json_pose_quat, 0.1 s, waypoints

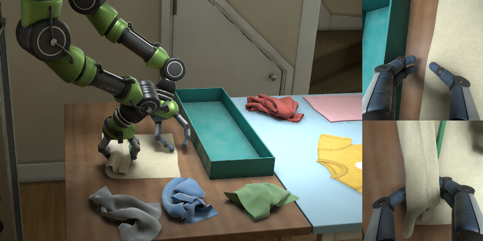R 248 -39 22, 4 34 -94, 100 0 4, 36, tips 0 -26 145, 12 27 146, -12 27 147. L 432 15 25, 31 -50 -81, -94 0 -35, 26, tips 0 22 145, 12 -21 146, -12 -21 146. Base. Camera 127 -1543 788, 18 90 -39, 98 -18 4
{"right": {"position": [0.248, -0.039, 0.022], "rotation": [0.110, -0.694, -0.698, -0.136], "gripper": 0.036, "thumb": [0.000, -0.026, 0.145], "index": [0.012, 0.027, 0.146], "middle": [-0.012, 0.027, 0.147]}, "left": {"position": [0.432, 0.015, 0.025], "rotation": [0.057, 0.641, -0.703, 0.303], "gripper": 0.026, "thumb": [0.000, 0.022, 0.145], "index": [0.012, -0.021, 0.146], "middle": [-0.012, -0.021, 0.146]}, "base": [0.000, 0.000, 0.000]}

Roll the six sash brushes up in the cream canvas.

{"right": {"position": [0.249, -0.039, 0.022], "rotation": [0.111, -0.694, -0.698, -0.136], "gripper": 0.034, "thumb": [0.000, -0.025, 0.145], "index": [0.012, 0.026, 0.146], "middle": [-0.012, 0.026, 0.147]}, "left": {"position": [0.429, 0.020, 0.033], "rotation": [0.057, 0.642, -0.702, 0.302], "gripper": 0.072, "thumb": [0.000, 0.053, 0.145], "index": [0.012, -0.043, 0.146], "middle": [-0.012, -0.043, 0.146]}}
